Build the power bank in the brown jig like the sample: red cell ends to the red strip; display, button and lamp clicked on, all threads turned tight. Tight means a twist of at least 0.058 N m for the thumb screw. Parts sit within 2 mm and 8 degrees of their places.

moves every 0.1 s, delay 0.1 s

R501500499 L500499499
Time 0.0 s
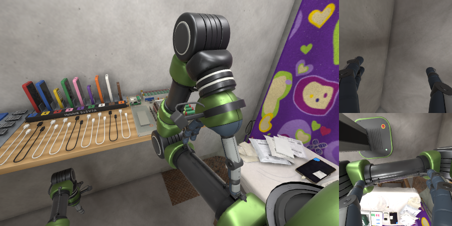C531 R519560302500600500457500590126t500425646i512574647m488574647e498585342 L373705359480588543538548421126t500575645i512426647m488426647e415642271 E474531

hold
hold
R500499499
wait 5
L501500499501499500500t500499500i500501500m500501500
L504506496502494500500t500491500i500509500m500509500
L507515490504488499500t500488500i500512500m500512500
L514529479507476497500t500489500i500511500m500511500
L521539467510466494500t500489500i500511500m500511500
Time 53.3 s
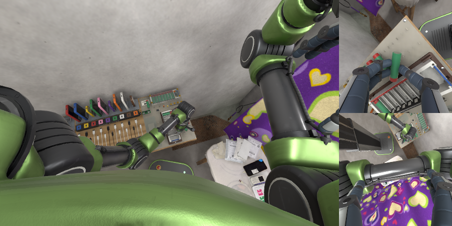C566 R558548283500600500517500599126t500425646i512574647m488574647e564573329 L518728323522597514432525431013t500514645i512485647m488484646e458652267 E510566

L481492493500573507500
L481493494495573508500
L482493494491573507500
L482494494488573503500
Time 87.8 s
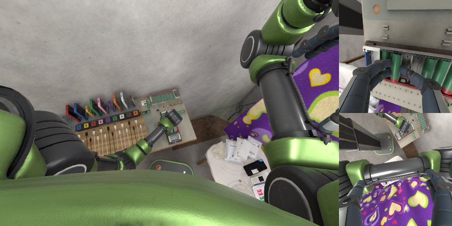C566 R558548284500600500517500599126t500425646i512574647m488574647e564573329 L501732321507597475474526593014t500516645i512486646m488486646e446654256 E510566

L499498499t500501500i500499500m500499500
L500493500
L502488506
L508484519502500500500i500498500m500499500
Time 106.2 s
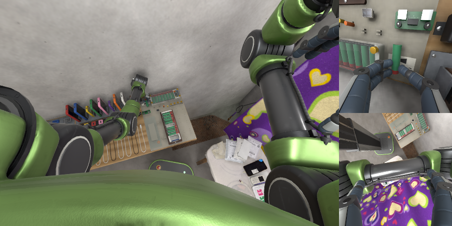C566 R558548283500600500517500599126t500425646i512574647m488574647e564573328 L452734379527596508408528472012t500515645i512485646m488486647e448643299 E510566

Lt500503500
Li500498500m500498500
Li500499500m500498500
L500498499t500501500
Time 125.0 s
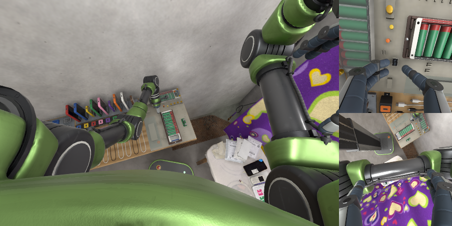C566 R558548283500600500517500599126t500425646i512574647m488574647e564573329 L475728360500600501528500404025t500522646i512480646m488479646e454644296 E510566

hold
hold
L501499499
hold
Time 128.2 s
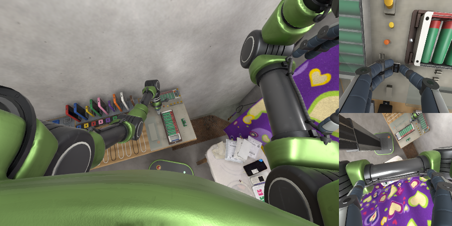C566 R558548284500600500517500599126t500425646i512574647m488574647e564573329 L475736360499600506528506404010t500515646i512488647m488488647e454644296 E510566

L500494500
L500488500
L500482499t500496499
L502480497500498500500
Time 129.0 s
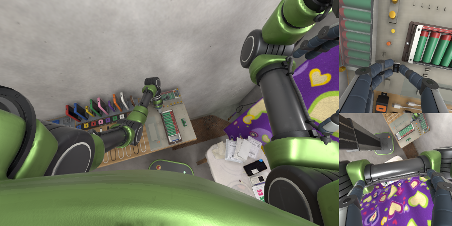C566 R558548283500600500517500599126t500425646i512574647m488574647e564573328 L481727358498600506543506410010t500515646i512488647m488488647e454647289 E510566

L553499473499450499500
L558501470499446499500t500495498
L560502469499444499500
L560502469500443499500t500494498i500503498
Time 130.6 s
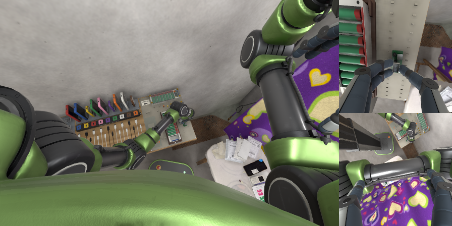C566 R558548284500600500517500599126t500425646i512574647m488574647e564573329 L523731337493600498596507528010t500515646i512487647m488488647e456652268 E510566

hold
hold
L499502499499498500500
L498505499497497499500
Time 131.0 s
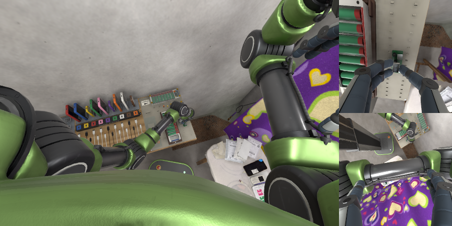C566 R558548284500600500517500599126t500425646i512574647m488574647e564573329 L523732337493600498596507528010t500515646i512487647m488488647e456652268 E510566

L498508499496496499500
L498509499496496499500
L499507499497497499500
L499505499
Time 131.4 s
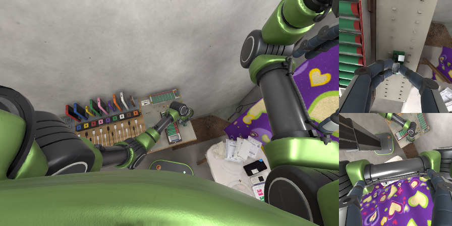C566 R558548284500600500517500599126t500425646i512574647m488574647e564573328 L523735337495600493594507532010t500515646i512487647m488488647e457652270 E510566

hold
hold
hold
hold
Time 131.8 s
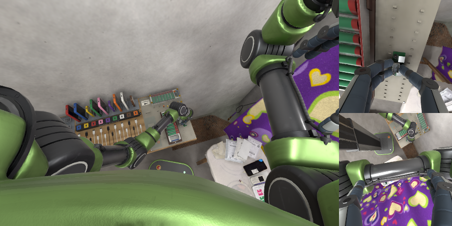C566 R558548284500600500517500599126t500425646i512574647m488574647e564573329 L523735337495600493594507532010t500515646i512487647m488488647e457652270 E510566

hold
Lt500497499i500502500m500503499
Lt500499500i500501500m500501500
Lt500501500i500499500m500499500
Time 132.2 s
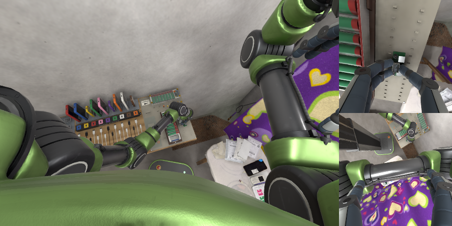C566 R558548284500600500517500599126t500425646i512574647m488574647e564573329 L522735337495600493594507532011t500515646i512487647m488488647e457652270 E510566

Lt500503500i500498500m500498500
Lt500504500i500496500m500496500
hold
Lm500497500
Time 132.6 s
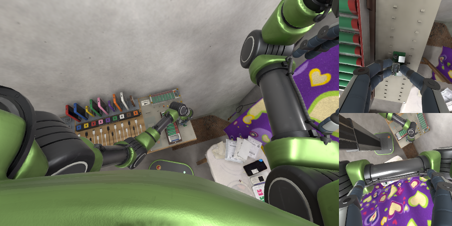C566 R558548284500600500517500599126t500425646i512574647m488574647e564573329 L522735336495600493594507532018t500519646i512484647m488484647e457652270 E510566

Lt500500499
L500498500
L500495500t500499500
L499492499501500500500m500500499
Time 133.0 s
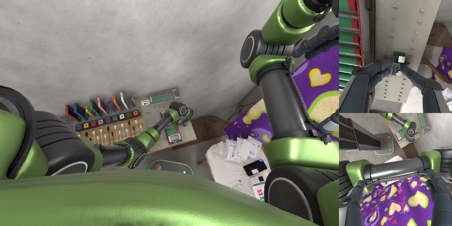C566 R558548284500600500517500599126t500425646i512574647m488574647e564573329 L523735337495600493594507532019t500518645i512483647m488483647e457652270 E510566

L494489497502500500500
L490487496503500501500
L488489496504500501500
L488492496504500502500
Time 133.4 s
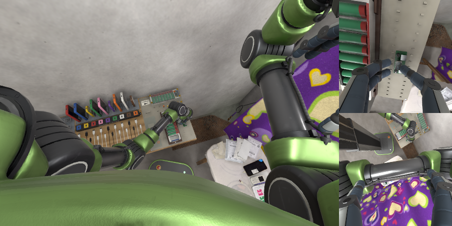C566 R558548283500600500517500599126t500425646i512574647m488574647e564573328 L520731336494600496594507532018t500518646i512483647m488483646e454653267 E510566

L492496497
hold
L499499499
hold
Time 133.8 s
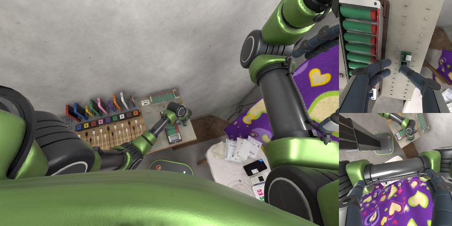C566 R558548284500600500517500599126t500425646i512574647m488574647e564573329 L518730336493600498594507533018t500518646i512483647m488483646e453653265 E510566

hold
hold
hold
L500502498
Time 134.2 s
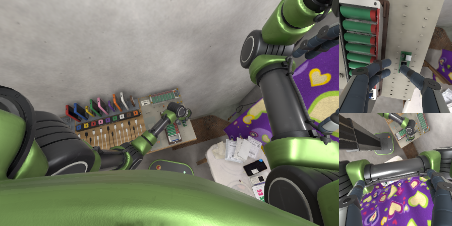C566 R558548284500600500517500599126t500425646i512574647m488574647e564573329 L518730335493600498594507533018t500518646i512483647m488483646e453653265 E510566

L500505498
L500507498
L499507498
L499506498
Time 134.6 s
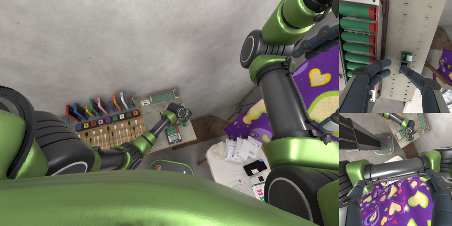C566 R558548284500600500517500599126t500425646i512574647m488574647e564573329 L518732335493600498594507532017t500517645i512483647m488483646e453653265 E510566

L498508497
L497509497
L496510496t500503501
L496510496
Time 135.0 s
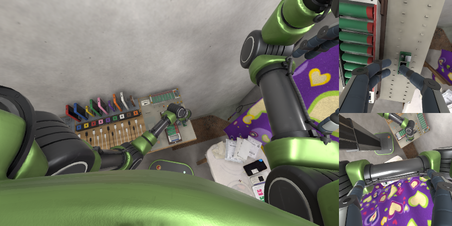C566 R558548284500600500517500599126t500425646i512574647m488574647e564573329 L519733336494600499594506533016t500516644i512483647m488483646e453653266 E510566

Lt500504502
Lt500505502
Lt500506503
hold
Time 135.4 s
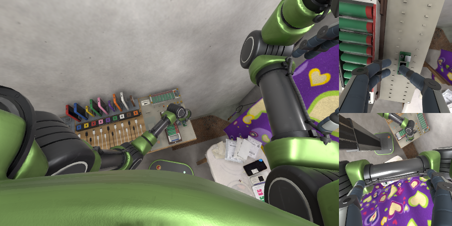C566 R558548284500600500517500599126t500425646i512574647m488574647e564573329 L519733336495600499594505533016t500515644i512483647m488483646e453653266 E510566

Lt500507503
Lt500507504
L496504497t500508504
L497498498
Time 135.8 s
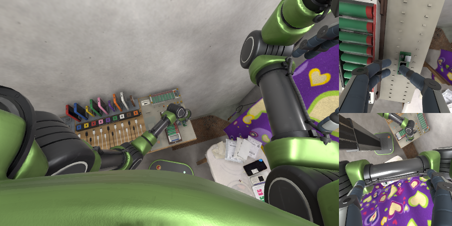C566 R558548284500600500517500599126t500425646i512574647m488574647e564573329 L519732336495600499594505533016t500516645i512483647m488483646e453653266 E510566

L498490501499504501500t500508504
L499482504499509501500t500507503
L496481510498522499500t500503501
L490485513498535499500t500497498
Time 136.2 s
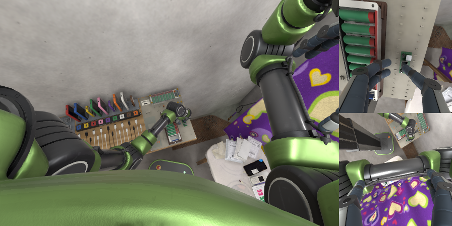C566 R558548284500600500517500599126t500425646i512574647m488574647e564573328 L518728337494600498597507523024t500524648i512483647m488483646e453653266 E510566

L485492516497547498500t500495497
L482496518497553497500
L481498519497556497500t500498499
L481499520497557496500
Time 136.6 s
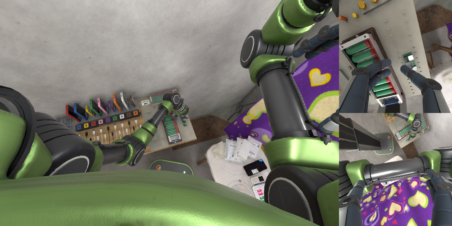C566 R558548284500600500517500599126t500425646i512574647m488574647e564573329 L512726343495600498594504466019t500519645i512483647m488483646e457651276 E510566

L481499519497558497500
L481499519497558497500
L481498518500558497500
L481498517503558496500
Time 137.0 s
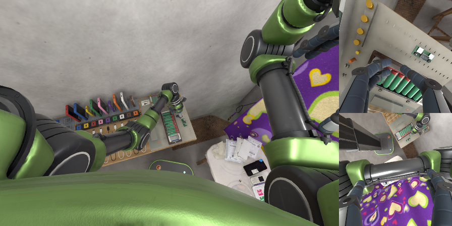C566 R558548283500600500517500599126t500425646i512574647m488574647e564573328 L506726349498600499551500414019t500518645i512483647m488483646e462645290 E510566

L481498516508558496500
L481499516512558496500
L480499516513558497500
L480499517511558500500
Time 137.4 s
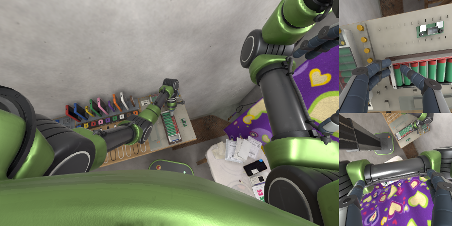C566 R558548283500600500517500599126t500425646i512574647m488574647e564573328 L499726356505599510486510401019t500518645i512483647m488483646e463644293 E510566

L481499518503558504500
L482499519496558508500
L483499520492558509500
L482498520491557507500
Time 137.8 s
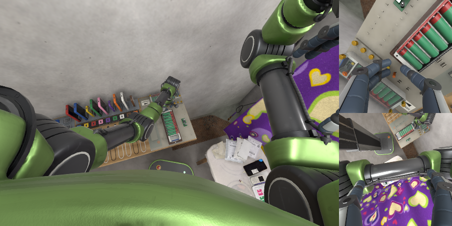C566 R558548283500600500517500599126t500425646i512574647m488574647e564573329 L493726363506600505427508432019t500518645i512483647m488483646e467640298 E510566

L482499519494556504500
L482500516498553501500
L485502512501542500500
L489503507501529499500
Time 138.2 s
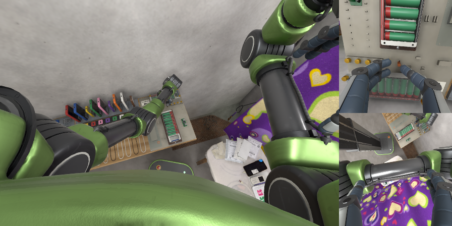C566 R558548283500600500517500599126t500425646i512574647m488574647e564573328 L487727368503600497401503487019t500518645i512483647m488483646e467640299 E510566

L494503503501515500500
hold
hold
hold
